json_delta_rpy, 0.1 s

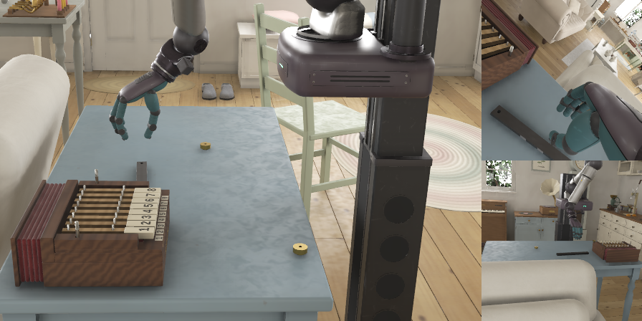R 452 -58 916, 5 1 -100, 98 20 5, 34, tips 15 22 124, 21 72 125, 4 71 125, -13 72 121, -27 73 109. Base. Camera 296 1425 1431, -5 -93 -36, -100 4 2

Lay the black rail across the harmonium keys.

{"arm": {"position": {"x": -0.4, "y": -1.9, "z": -18.8}}}
